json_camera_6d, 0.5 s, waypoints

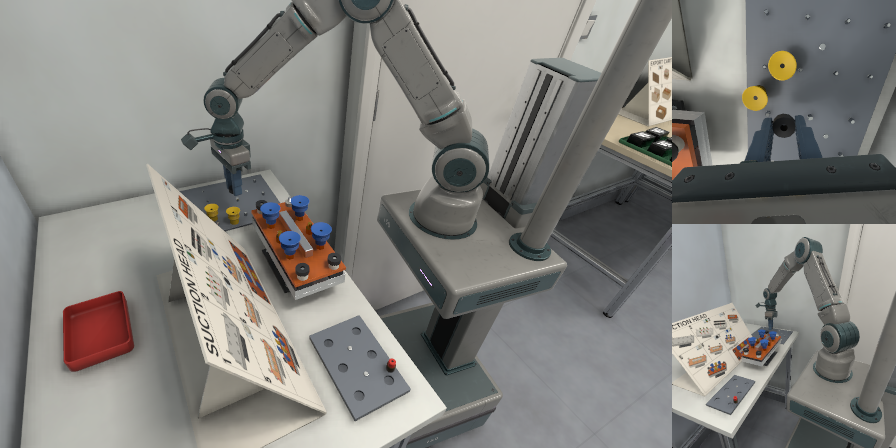R -253 -92 943, -7 78 63, -62 -53 58, 25. Base. Camera 621, 7 -77 -63
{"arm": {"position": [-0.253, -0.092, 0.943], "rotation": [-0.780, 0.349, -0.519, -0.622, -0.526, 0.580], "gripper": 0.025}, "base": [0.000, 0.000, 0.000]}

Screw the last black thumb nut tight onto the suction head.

{"arm": {"position": [-0.185, -0.107, 0.894], "rotation": [0.125, 0.634, -0.763, -0.990, 0.025, -0.141], "gripper": 0.000}, "base": [0.000, 0.000, 0.000]}
